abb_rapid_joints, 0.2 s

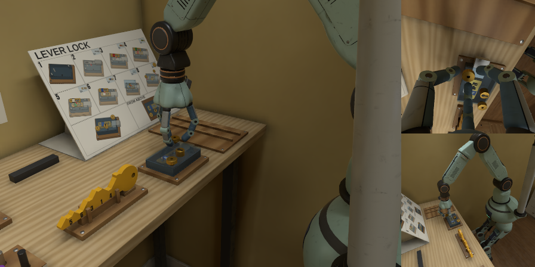R joints -7 26 109 -1 38 -169, 452 62 55, 1 1 -100, -100 6 0, 35, tips 0 -25 146, 22 13 146, -22 13 147. Torso joints 278. Base. Camera -184 575 442, 66 -63 -42, -69 -72 0
MoveAbsJ [-7.3,25.6,108.7,-0.7,37.6,-168.7], vmax, fine, tool0;
g_MoveTo 35.2;
Set_thumb [0.0,-25.3,146.5];
Set_index [22.3,13.1,146.3];
Set_middle [-22.2,12.7,146.6];
Set_torso [277.6];
Set_base [0.0,0.0,0.0];

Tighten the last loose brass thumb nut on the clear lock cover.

MoveAbsJ [-7.3,25.6,108.6,-0.8,37.9,-169.1], vmax, fine, tool0;
g_MoveTo 35.5;
Set_thumb [0.0,-25.5,146.5];
Set_index [21.7,12.4,146.4];
Set_middle [-21.9,12.8,146.7];
Set_base [-0.2,0.1,0.0];
